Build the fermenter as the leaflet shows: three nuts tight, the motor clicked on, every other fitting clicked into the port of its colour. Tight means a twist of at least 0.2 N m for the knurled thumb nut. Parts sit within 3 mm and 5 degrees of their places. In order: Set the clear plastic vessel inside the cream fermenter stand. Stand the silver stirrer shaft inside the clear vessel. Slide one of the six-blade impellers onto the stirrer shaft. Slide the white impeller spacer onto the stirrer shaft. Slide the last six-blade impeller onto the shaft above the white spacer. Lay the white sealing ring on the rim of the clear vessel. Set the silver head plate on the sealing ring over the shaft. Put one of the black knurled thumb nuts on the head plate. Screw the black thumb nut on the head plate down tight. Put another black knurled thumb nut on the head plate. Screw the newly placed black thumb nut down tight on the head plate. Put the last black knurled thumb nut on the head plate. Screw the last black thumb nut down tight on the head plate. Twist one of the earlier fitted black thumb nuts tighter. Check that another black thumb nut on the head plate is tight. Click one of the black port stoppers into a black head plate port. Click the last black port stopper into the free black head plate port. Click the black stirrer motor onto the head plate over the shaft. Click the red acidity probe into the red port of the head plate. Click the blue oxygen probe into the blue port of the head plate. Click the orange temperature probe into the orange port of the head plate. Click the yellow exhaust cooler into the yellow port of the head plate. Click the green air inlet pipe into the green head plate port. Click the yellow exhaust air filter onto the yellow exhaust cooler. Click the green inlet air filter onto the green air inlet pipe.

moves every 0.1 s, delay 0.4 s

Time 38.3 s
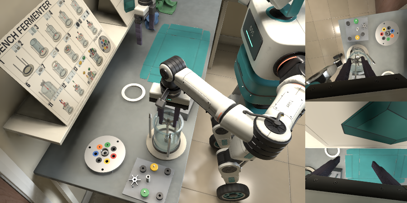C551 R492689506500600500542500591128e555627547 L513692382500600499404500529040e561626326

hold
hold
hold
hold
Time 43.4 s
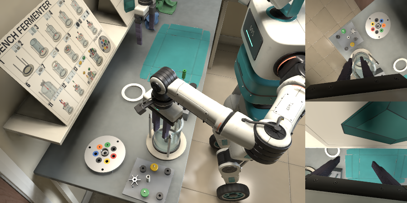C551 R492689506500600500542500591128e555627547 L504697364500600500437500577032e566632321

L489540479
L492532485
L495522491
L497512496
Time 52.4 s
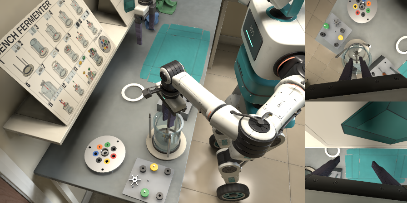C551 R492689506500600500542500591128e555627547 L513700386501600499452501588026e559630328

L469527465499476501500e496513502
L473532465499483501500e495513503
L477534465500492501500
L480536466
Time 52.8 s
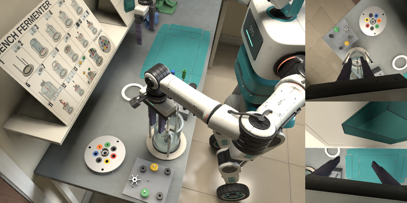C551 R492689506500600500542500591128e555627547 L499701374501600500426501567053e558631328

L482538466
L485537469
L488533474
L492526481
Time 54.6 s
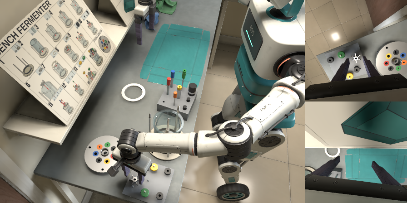C551 R492689506500600500542500591128e555627547 L481735344500600500414501551054e553647334

L500507500
hold
hold
L500500500500500500477
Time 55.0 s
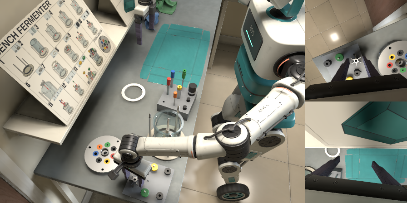C551 R492689506500600500542500591128e555627547 L481741344500600500415500552054e552650334

hold
hold
hold
hold
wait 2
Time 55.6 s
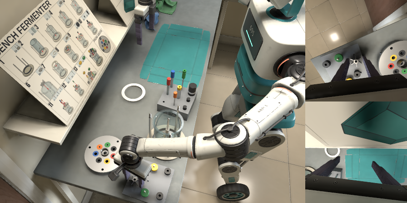C551 R492689506500600500542500591128e555627547 L481741344500600500415500552054e552651335

hold
L500492500
L500482501
L501469502
L504459505
L508454512
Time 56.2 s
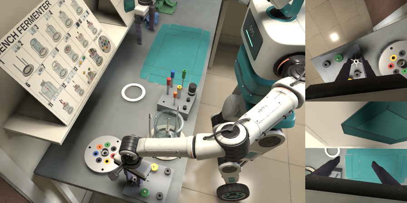C551 R492689506500600500542500591128e555627547 L481741344500600500415500553040e552650334

L512454519
L516458525500497499500e509477492
L520463529501494499500
L523468533501492499500
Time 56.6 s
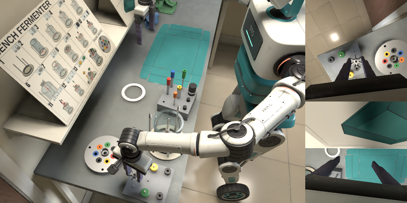C551 R492689506500600500542500591128e555627547 L482726345499600500415499552040e555642330

L524471535500489499500
L525474537500487499500
L527477538501488499500
L528480538501492499500
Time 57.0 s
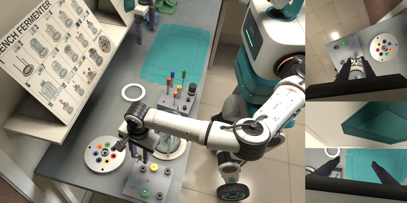C551 R492689506500600500542500591128e555627547 L490708357499600500412499547040e559634326

L529483537
L527487533e499488504
L524492527e499492503
L517499518e499496502
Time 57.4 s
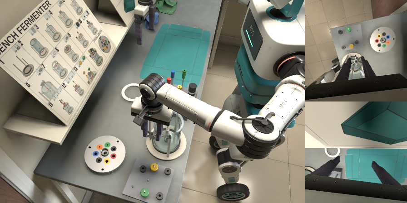C551 R492689506500600500542500591128e555627547 L501697373500600500405500531040e560629326

L509504509e499500501
L503503504
hold
hold
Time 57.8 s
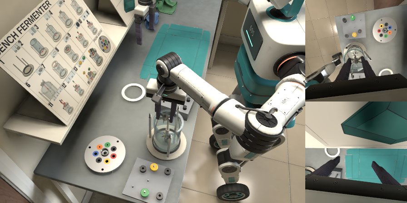C551 R492689506500600500542500591128e555627547 L513692386500600500405500530040e560626328

hold
hold
hold
hold
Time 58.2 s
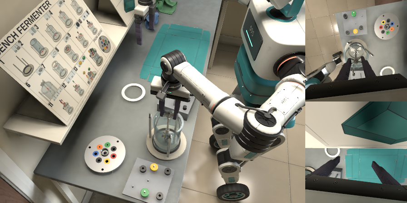C551 R492689506500600500542500591128e555627547 L514693388500600501405500530040e560626328

L501504499500499501500
L501507499
L500508500
L500507500
L500506500
L500506500
hold
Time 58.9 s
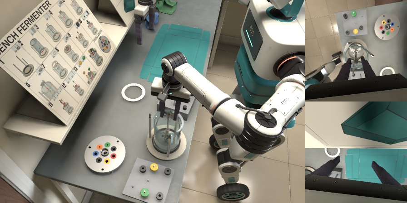C551 R492689506500600500542500591128e555627547 L514695387499600501404499529040e560627327

hold
hold
hold
L500511500
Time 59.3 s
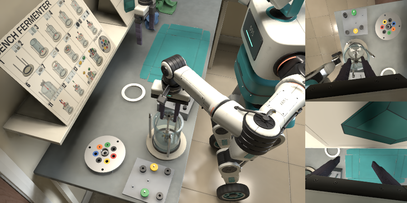C551 R492689506500600500542500591128e555627547 L514698387500600500404500529040e560628327

L500522500
L500527499
L500526500
L500524500
L500520500
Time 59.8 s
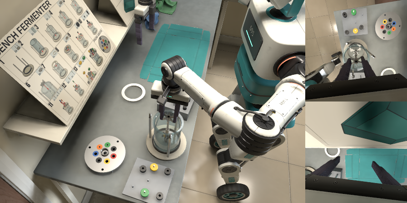C551 R492689506500600500542500591128e555627547 L514701388500600500404499529040e559630327

L500514500
L500508500
hold
hold
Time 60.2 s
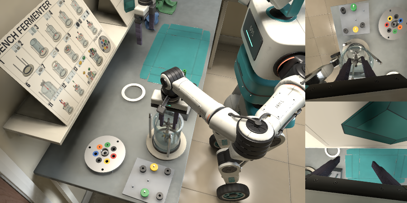C551 R492689506500600500542500591128e555627547 L514712387500600500404499529040e558634327

L500501500500500500510
hold
hold
hold
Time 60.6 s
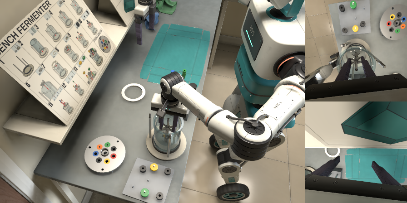C551 R492689506500600500542500591128e555627547 L514715387500600501404499529040e558635327

L500498500
L500490500
L500480500
L500469500
L500461500e504482499
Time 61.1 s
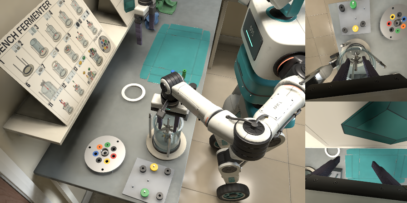C551 R492689506500600500542500591128e555627547 L514715387500600500404499529050e558635327

L499460502
L496466507500500500500
L488476521502500501500
L479485536504499501540
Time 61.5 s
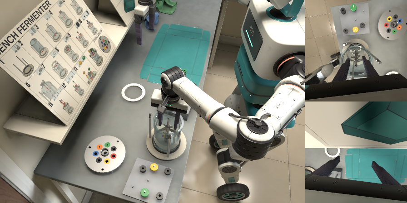C551 R492689506500600500542500591128e555627547 L514705387499600501404499529050e560630327

L474496546507494502540
L471504550510488502540
L470510550512484502540e482506525
L471515549513481502540
